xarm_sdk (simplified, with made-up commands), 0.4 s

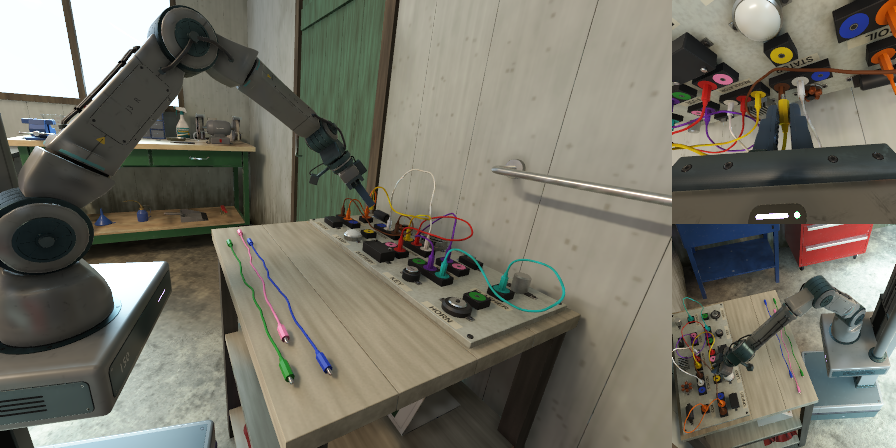R 685 260 118, 64 -10 -76, 15 99 0, 12. Base. Camera 386 -521 318, 24 92 -31, 97 -23 7
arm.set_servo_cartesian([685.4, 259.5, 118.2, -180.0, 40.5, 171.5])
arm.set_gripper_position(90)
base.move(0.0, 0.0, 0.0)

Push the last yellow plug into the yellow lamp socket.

arm.set_servo_cartesian([685.3, 260.4, 121.8, -179.9, 40.5, 171.6])
arm.set_gripper_position(2)
base.move(0.1, 0.0, 0.0)
